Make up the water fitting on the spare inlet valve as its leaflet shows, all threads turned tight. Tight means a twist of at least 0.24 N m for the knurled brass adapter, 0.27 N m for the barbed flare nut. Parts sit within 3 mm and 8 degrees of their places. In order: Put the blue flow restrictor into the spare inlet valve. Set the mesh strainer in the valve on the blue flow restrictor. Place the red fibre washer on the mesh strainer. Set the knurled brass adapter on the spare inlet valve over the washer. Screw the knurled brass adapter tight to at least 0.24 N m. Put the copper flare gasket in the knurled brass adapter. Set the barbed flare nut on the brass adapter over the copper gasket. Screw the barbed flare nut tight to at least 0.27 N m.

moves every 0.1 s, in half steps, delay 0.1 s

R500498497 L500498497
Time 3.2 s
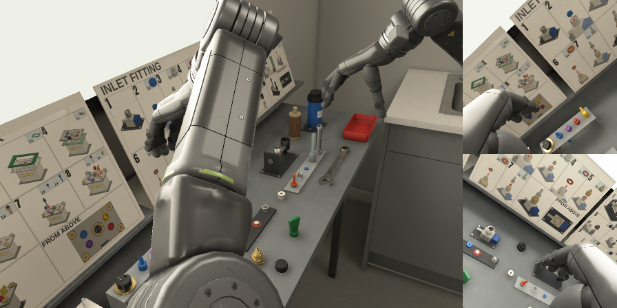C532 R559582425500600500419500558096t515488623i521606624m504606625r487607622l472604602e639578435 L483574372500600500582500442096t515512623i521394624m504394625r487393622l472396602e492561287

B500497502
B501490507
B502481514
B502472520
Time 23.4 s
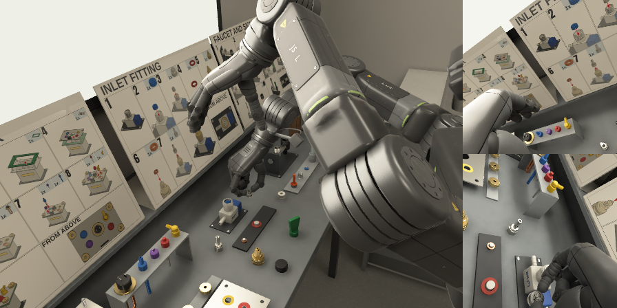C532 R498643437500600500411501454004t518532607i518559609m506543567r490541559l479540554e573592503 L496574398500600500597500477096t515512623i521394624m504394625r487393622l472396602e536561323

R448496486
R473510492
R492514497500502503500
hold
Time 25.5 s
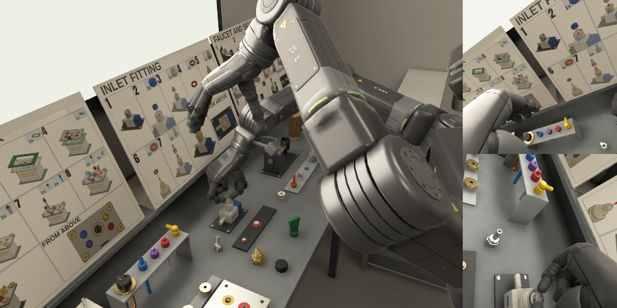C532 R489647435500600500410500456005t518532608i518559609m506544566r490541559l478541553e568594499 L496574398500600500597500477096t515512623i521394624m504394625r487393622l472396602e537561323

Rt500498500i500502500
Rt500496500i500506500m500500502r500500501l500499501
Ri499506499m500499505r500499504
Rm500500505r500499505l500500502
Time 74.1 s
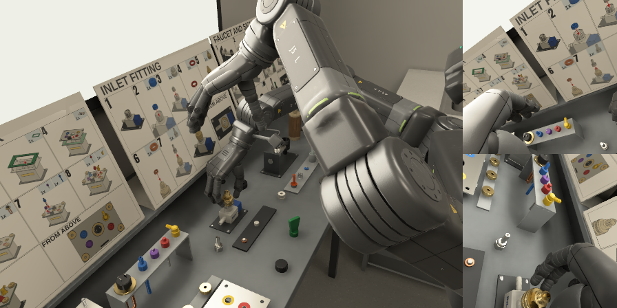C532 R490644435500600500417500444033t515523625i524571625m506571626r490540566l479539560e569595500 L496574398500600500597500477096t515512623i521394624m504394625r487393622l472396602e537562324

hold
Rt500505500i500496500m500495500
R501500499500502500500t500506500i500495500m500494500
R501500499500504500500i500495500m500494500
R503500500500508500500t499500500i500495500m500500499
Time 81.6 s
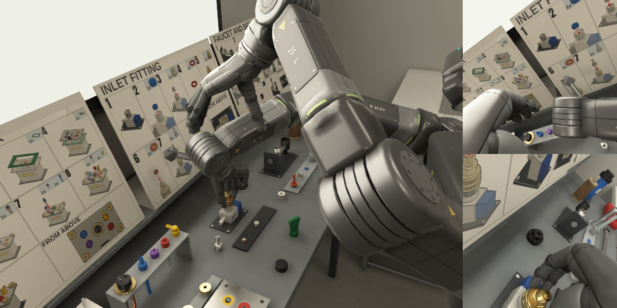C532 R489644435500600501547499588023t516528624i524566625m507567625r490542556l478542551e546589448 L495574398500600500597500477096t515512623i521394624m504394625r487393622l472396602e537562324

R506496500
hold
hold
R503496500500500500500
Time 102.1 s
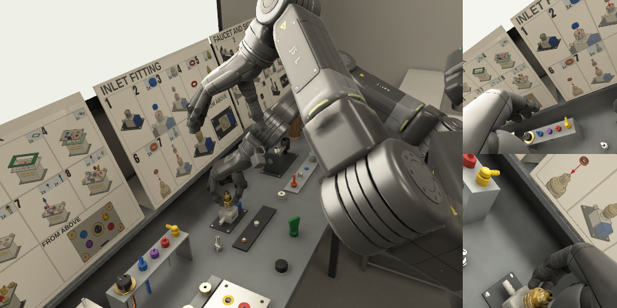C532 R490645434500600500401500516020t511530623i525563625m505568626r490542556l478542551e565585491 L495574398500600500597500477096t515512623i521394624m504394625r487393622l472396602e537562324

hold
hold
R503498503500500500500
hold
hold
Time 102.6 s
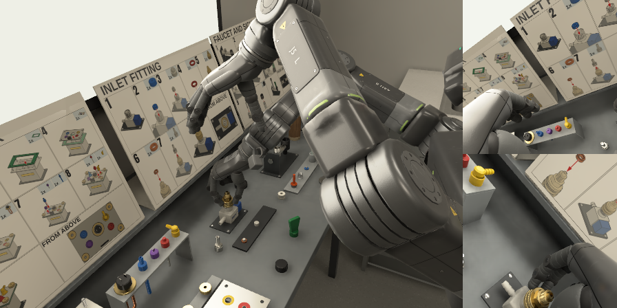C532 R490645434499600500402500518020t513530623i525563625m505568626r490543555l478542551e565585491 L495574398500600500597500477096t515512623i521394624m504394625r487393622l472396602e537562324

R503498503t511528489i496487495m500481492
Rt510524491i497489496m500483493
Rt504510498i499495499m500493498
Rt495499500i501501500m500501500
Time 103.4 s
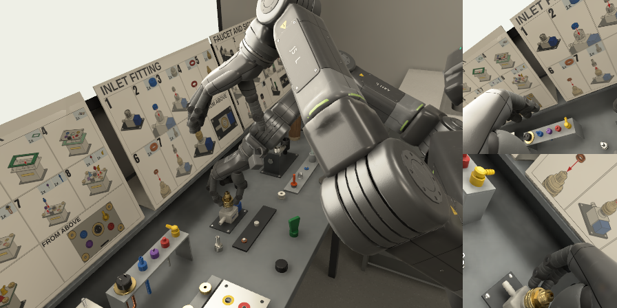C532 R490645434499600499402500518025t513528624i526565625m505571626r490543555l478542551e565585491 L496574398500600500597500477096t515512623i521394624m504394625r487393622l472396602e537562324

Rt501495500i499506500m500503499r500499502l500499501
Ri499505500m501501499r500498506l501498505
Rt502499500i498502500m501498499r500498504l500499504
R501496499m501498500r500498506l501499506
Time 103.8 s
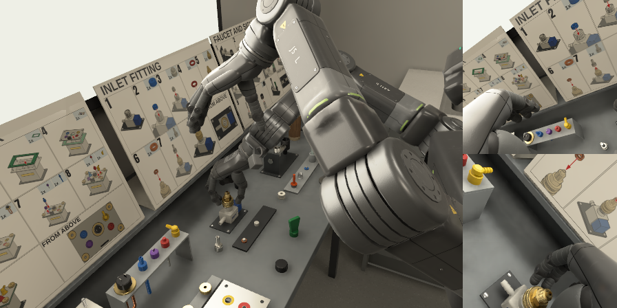C532 R490645434500600500402500519035t514523624i525572625m506573625r490542559l478540554e565585491 L496574398500600500597500477096t515512623i521394624m504394625r487393622l472396602e537562324

R503488500r500499505
R503478503500502500500l501499504
R503464503r500500502l500500502
R501456501
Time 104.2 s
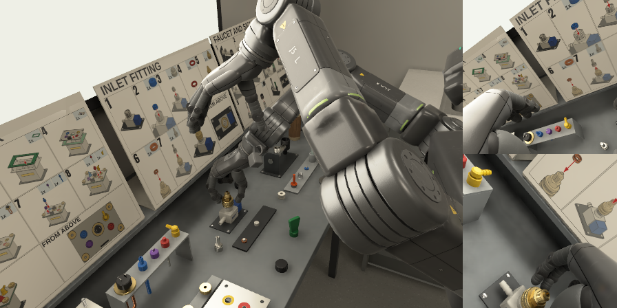C532 R490642435500600500402500519034t515523624i523571625m506571625r490540565l479539559e566583491 L496574398500600500597500477096t515512623i521394624m504394625r487393622l472396602e537562324

R500456500r500500501
R501462499
R501474499
hold
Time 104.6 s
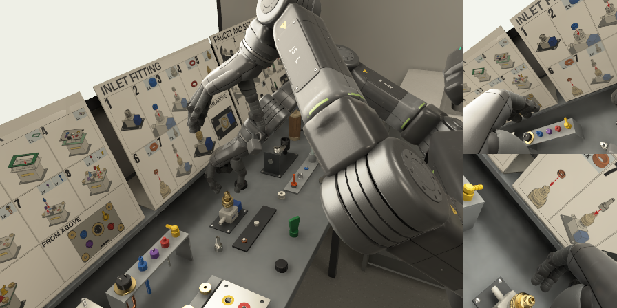C532 R490635435500600499402500519034t515523624i523571625m506571625r490540566l479539560e567581490 L496574398500600500597500477096t515512623i521394624m504394625r487393622l472396602e537562324

hold
hold
Rt500499501i500501501
Rt500493502i499508502m499493496
Rt500482502i496520502m499481482
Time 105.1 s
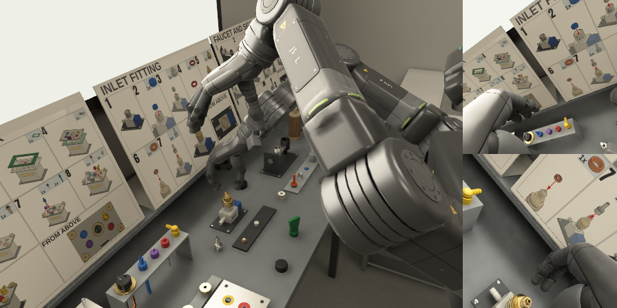C532 R490634435500600499402500519036t515520625i523574626m506569624r490540566l479539560e567581490 L496574398500600500597500477096t515512623i521394624m504394625r487393622l472396602e537562324

Rt500473499i494527499m499474464
Rt500474497i494524496m500482457
Rm501494471
Rt501492498i498506498m501499488
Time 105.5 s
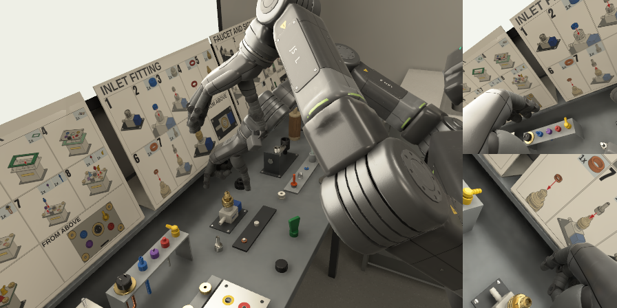C532 R490634435500600499402500519068t514491624i517604624m506544578r490540566l479539560e567581490 L496574398500600500597500477096t515512623i521394624m504394625r487393622l472396602e537562324

Ri499502500m501500496
hold
Rm500500499
hold
hold
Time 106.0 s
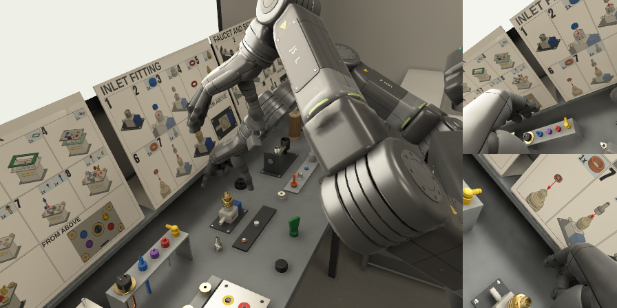C532 R490634435500600499402500519072t515488623i516606624m506544574r490540566l479539560e567581490 L496574398500600500597500477096t515512623i521394624m504394625r487393622l472396602e537562324

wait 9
R506498489500496500500t500508502i500498501
R509498480500488500500t499514502i499493502
R512498469501482501500t500515499i500489501
R515498464501478501500t500512494i500488501
R518498458500474500500t500511487i500491497
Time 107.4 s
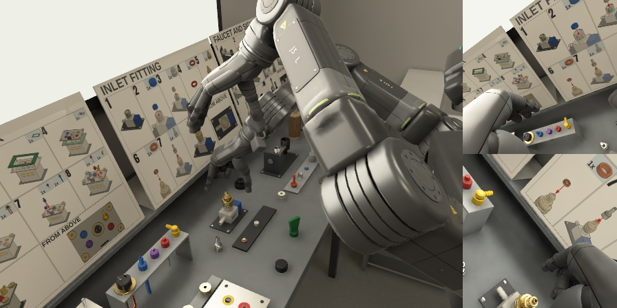C532 R491634431499600500401499511051t515503623i515595626m506544574r490540566l479539560e566581490 L496574398500600500597500477096t515512623i521394624m504394625r487393622l472396602e537562324

R518500455500474500500t501511485i500490489
R518502455500472500500t501510488i501488482
R518502455500472500500t501512494i501490486
R518506455499472499500t501508498i501490493
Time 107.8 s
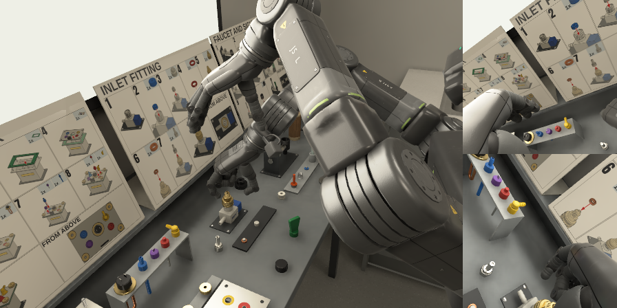C532 R494635422499600500400499492029t516518607i516579611m506544574r490540566l479539560e565582489 L496574398500600500597500477096t515512623i521394624m504394625r487393622l472396602e537562324

R517512459500474500500t500503500i501490499e492506494
R515522464500474500500t501505500i501495500e489512494
R514530471500474500500i501495500e490516498
R510538479500472500500t500500499i501495498m500500499r500500499l500500499
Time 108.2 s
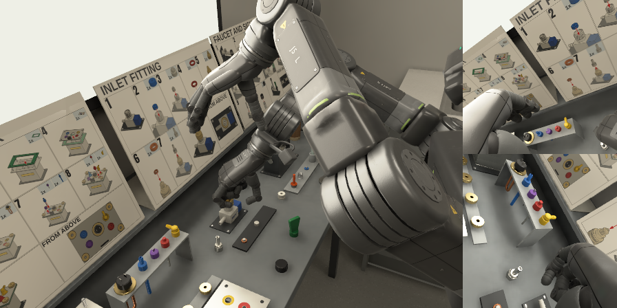C532 R497638414500600500403500474016t517525607i517569608m506544574r490540566l479539560e563584488 L496574398500600500597500477096t515512623i521394624m504394625r487393622l472396602e537562324

R506540486500472500500i500498500m500499500r499500500l501500500
R504544493500472500500t500501500m500499500l501500500
R503544497500474500500t501507498i501493498m500500499r500500499l500500499
R503542500500476500500t500501500i500499500m500501500r500500501l500499500
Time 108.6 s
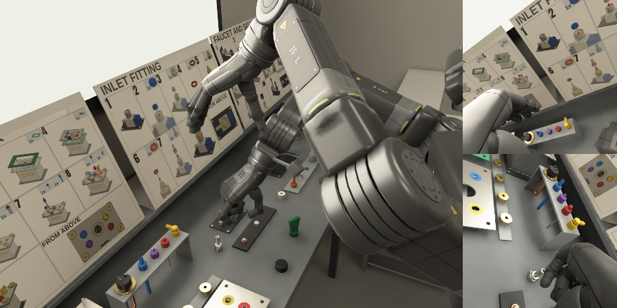C532 R498647412500600500410500456013t517526606i518566608m506543574r490540566l479539559e561590490 L496574398500600500597500477096t515512623i521394624m504394625r487393622l472396602e537562324

R501538501500478500500t500500501i500501501r500500501l500500501
R503530500500484500500i499504501m500500501r500500501l500500501
R503522500
R501512499
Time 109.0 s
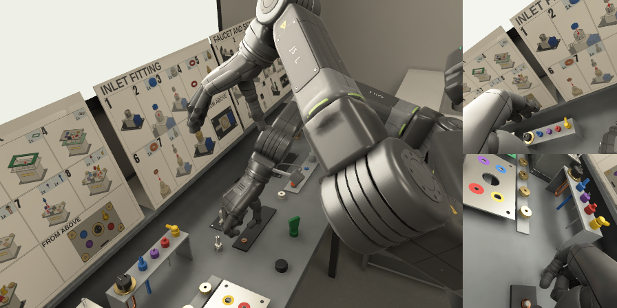C532 R498654412500600501417500445012t517528607i518566608m506544574r490540566l479539560e561595491 L496574398500600500597500477096t515512623i521394624m504394625r487393622l472396602e537562324

R501504499
hold
hold
R503508500
R504518502
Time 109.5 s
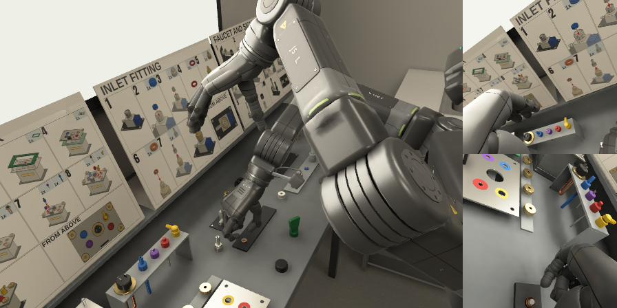C532 R498656412500600501417500445012t517528607i517566608m506543574r490540566l478539560e561596491 L496574398500600500597500477096t515512623i521394624m504394625r487393622l472396602e537562324

R504524502
R503520500
R503512500
hold
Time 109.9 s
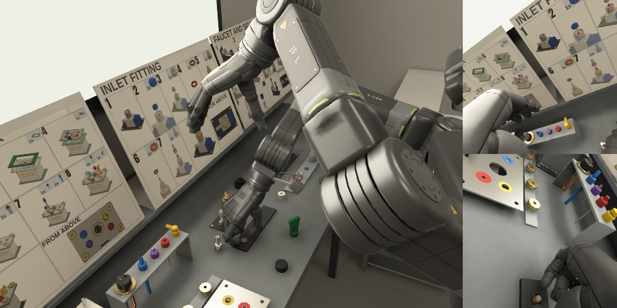C532 R499660412500600501417500445012t517528607i517566608m506543574r490540566l478539560e560598492 L496574398500600500597500477096t515512623i521394624m504394625r487393622l472396602e537562324

hold
hold
Rt500505499i500495500
hold
Rt500504500i500495500
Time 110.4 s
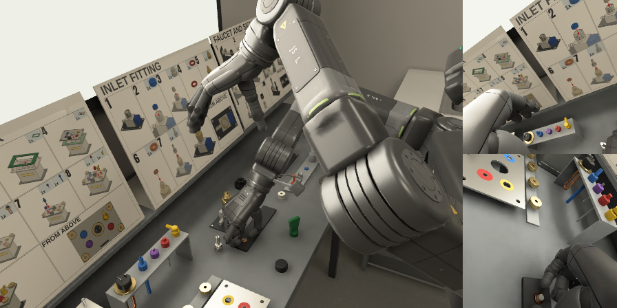C532 R499660412500600501417500445008t517530606i518564608m506543574r490540566l478539560e560598492 L496574398500600500597500477096t515512623i521394624m504394625r487393622l472396602e537562324

Ri501495500
Rt500501500i501495500
Rt500502500i501495500
Rt500503500i500495500
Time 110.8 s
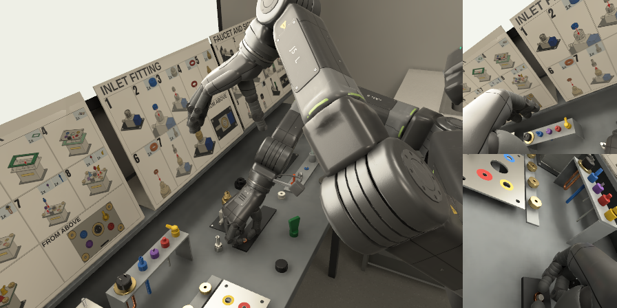C532 R499660412500600501417500445002t517533606i519558608m506543574r490540566l478539560e560598492 L496574398500600500597500477096t515512623i521394624m504394625r487393622l472396602e537562324

Rt500503500i500495500
Rt500503500i500500499
Rt500503500i500501499
Rt500503500
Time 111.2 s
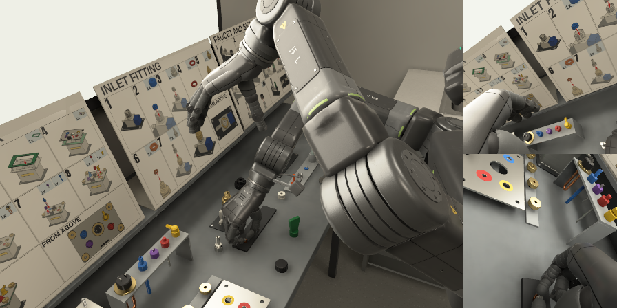C532 R498660412500600501417500445000t517537607i519556608m506543574r490540566l478539560e560598492 L495574398500600500597500477096t515512623i521394624m504394625r487393622l472396602e537562324

Rt500504500
Rt500504500
Rt500501499i500498499m500500499r500500499l500500499
Rt501502498i501495498m500500497r500500497l501500497
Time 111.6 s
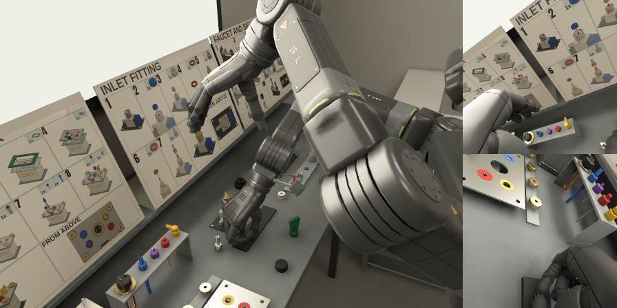C532 R499660412500600501417500445000t517540607i518557608m506543574r490540566l478539560e560598492 L496574398500600500597500477096t515512623i521394624m504394625r487393622l472396602e537562324

hold
Rt501503498m500500497r500500497l501501497
Rt500504498m500500497r500500497l501500497
R503496500t500503499i500497499m500500497r500500497l500500498
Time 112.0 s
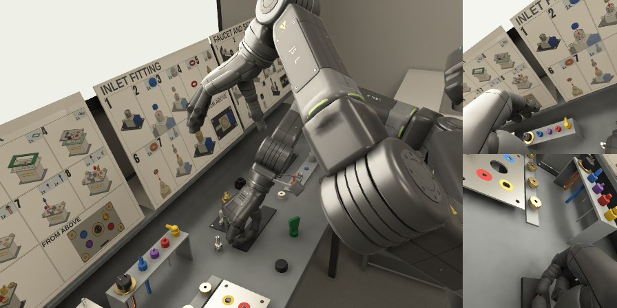C532 R499660412500600501417500445000t518539607i519556608m506544570r490540562l479540556e560598492 L495574398500600500597500477096t515512623i521394624m504394625r487393622l472396602e537562324

R503490500t500502499i500498499m500500497r500501498l500501498
R503482500
R501476501l500501500
R500470503499502501500t500502499i500498499
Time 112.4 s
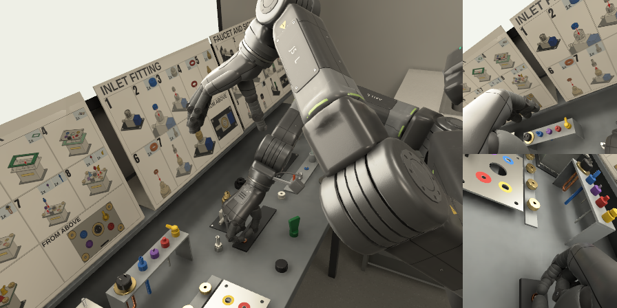C532 R499658412500600501417500445000t518540606i519555607m506543567r490541560l479541554e561597492 L496574398500600500597500477096t515512623i521394624m504394625r487393622l472396602e537562324

R498458507500504500500m500500501
R497456508500506500500i500498499
R498472507t500502499m500501500r500501499
Ri500498499m500501499l500500499
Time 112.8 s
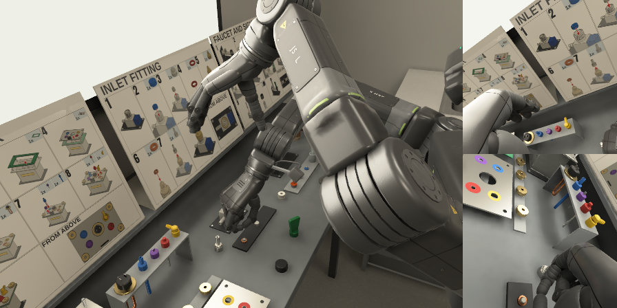C532 R498651414500600500415500447000t518541605i519554607m507544568r490541560l478541554e562594492 L496574398500600500597500477096t515512623i521394624m504394625r487393622l472396602e537562324

Rt500502499i500498499m500501498r500501498
Rt500501500i500499500l500500499
R503504497t500498500i500501500m500499500r499500500
R503512494500498500500t500493501i499507501m500499503r500500502l500500502
R502522493500496500500t500488502i499511501r500498507l501497504
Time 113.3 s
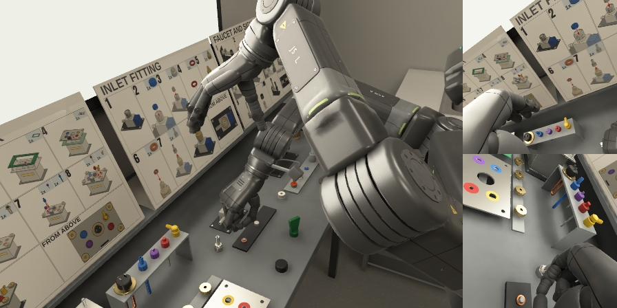C532 R498652414500600500415500447000t518539606i519556607m507544567r490542559l478541554e562595492 L496574398500600500597500477096t515512623i521394624m504394625r487393622l472396602e537562324

R502528493500494500500t500489501i499510501m500500503l501498504
R503526494i499506500m500500506r500499505l501499503
R502522496500496500500
R503514497l500500501
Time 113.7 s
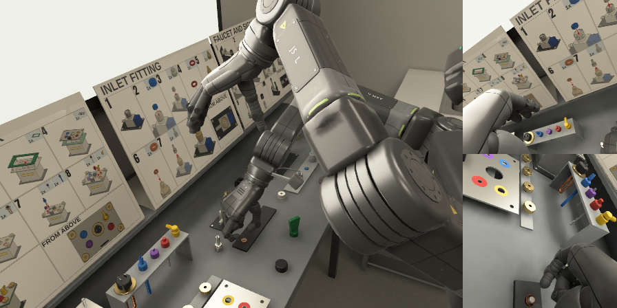C532 R498658412500600500417500444011t518528607i517566608m507543573r490540566l479539558e560598492 L496574398500600500597500477096t515512623i521394624m504394625r487393622l472396602e537562324

R501510499l500500501
R503506500
R503506500
R501504499
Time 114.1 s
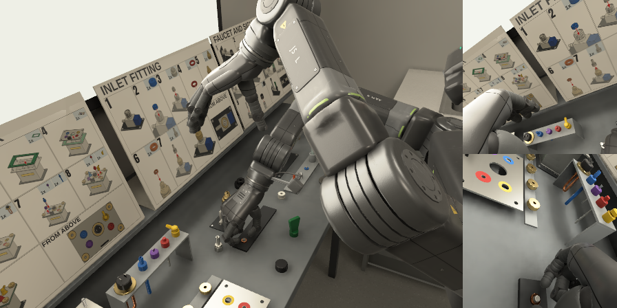C532 R498660412500600500417500444012t518528607i517566608m507543574r490540566l479539559e560599492 L496574398500600500597500477096t515512623i521394624m504394625r487393622l472396602e537562324

R501506499
hold
hold
hold
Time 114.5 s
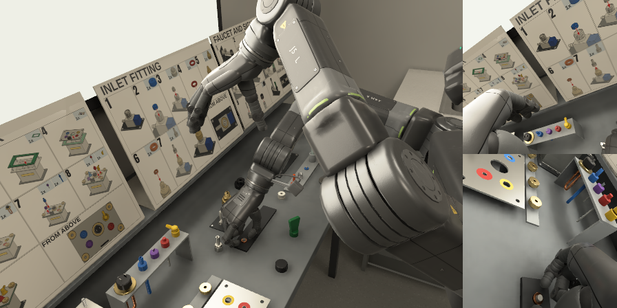C532 R498661412500600500417500444012t518528607i517566608m507543574r490540566l479539559e560599492 L496574398500600500597500477096t515512623i521394624m504394625r487393622l472396602e537562324

hold
hold
R501498501
hold
hold
hold
R504498499
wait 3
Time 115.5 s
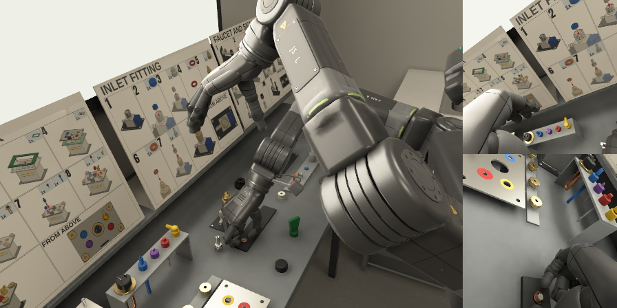C532 R498661412500600500417500444012t518528607i517566608m507543574r490540566l479539559e560599492 L496574398500600500597500477096t515512623i521394624m504394625r487393622l472396602e537562324

R503498497t500505500i501495500
hold
Ri501495500
Ri500495500
Rt500501500i500495500
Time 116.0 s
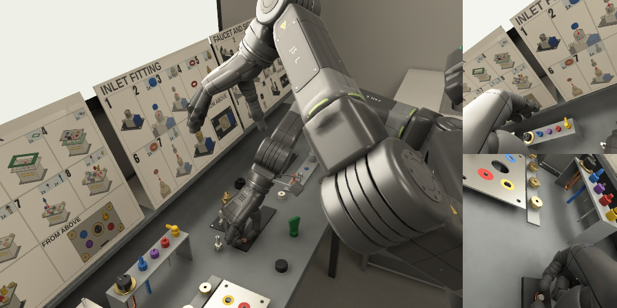C532 R498661412500600500417500444004t518533607i518560608m507543574r490540566l479539559e560599492 L496574398500600500597500477096t515512623i521394624m504394625r487393622l472396602e537562324

Rt500502500i500495500
R501492499t500503500i500497500
R503484500t500502500i500500499
R503478500t500501498i501497498m500500499r500500499
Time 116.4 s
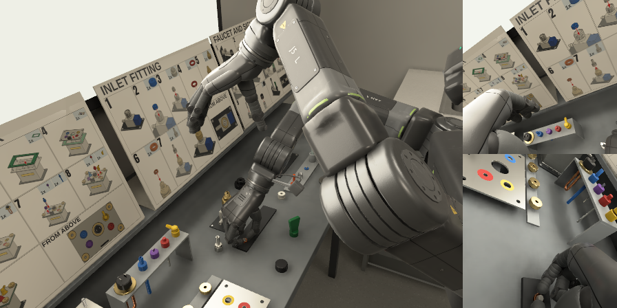C532 R498660412500600500417500444001t518534607i518558609m507543574r490540566l479539559e560599492 L496574398500600500597500477096t515512623i521394624m504394625r487393622l472396602e537562324

R501476501500502500500t500502497i501495497m500500497r500500497l500501498
R500466506500504500500l501500497
R497452511500506500500t501504498m500500497r500500497l501501497
R491436528500508500500t500504498i501495498m500500497r500500497l501501497
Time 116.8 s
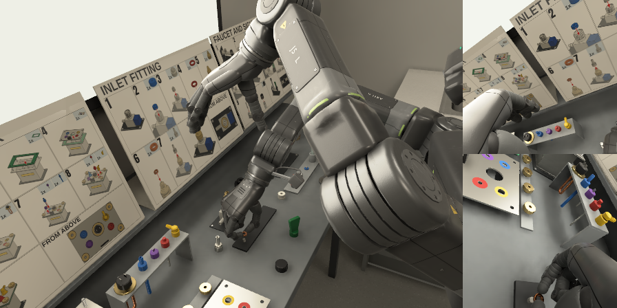C532 R498653413500600500416500446002t518534606i518557608m507544571r490540563l479539557e561596492 L496574398500600500597500477096t515512623i521394624m504394625r487393622l472396602e537562324

R482430545500510500500m500500497r500500497
R474430566500510500500m500500497r500500497l500500498e528476521
R471438577500510500500
R470448578500510500500m500500497r500501498l500501498
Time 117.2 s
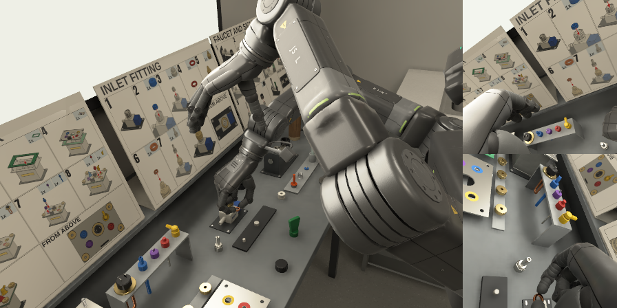C532 R493640425500600500413500452002t518534606i519557608m507544567r490540560l479540554e566591496 L496574398500600500597500477096t515512623i521394624m504394625r487393622l472396602e537562324

R473466567500510500500
R483490543
R492508521501504501500m500501499r499501499
R498512507
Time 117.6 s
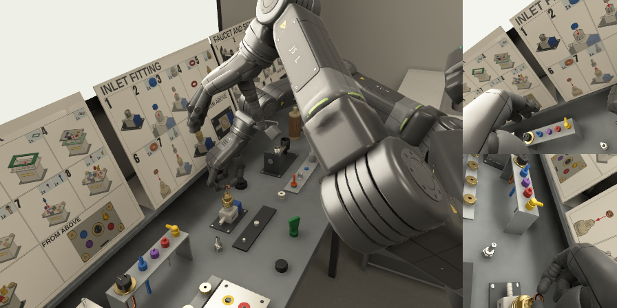C532 R489637435500600500410500456002t518534606i519557608m507544565r490541558l479541552e569592499 L496574398500600500597500477096t515512623i521394624m504394625r487393622l472396602e537562324

hold
hold
hold
R503500494
hold
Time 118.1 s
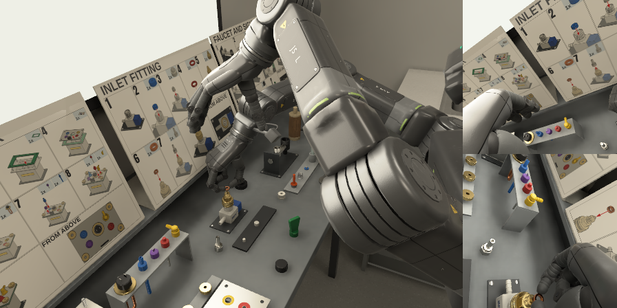C532 R489638435500600500410500456002t518534606i519557608m507545565r490541558l479541552e569592499 L496574398500600500597500477096t515512623i521394624m504394625r487393622l472396602e537562324

R503502494
R503504497
hold
hold
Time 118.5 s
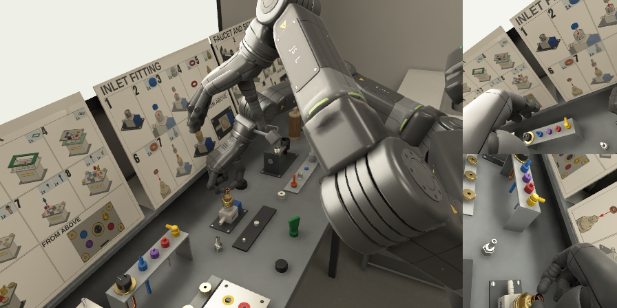C532 R489639435500600500410500456002t518534606i519557608m507545565r490541558l479541552e569593499 L496574398500600500597500477096t515512623i521394624m504394625r487393622l472396602e537562324

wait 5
R500498500
hold
hold
hold
hold
R504498499
hold
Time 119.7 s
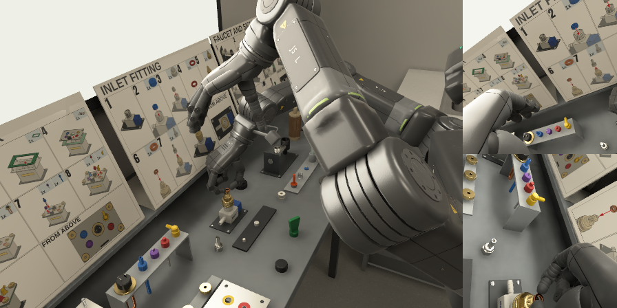C532 R489639435500600500410500456002t518534606i519557608m507545565r490541558l479541552e569593499 L496574398500600500597500477096t515512623i521394624m504394625r487393622l472396602e537562324

hold
R501496499
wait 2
R501500499
R501502499
hold
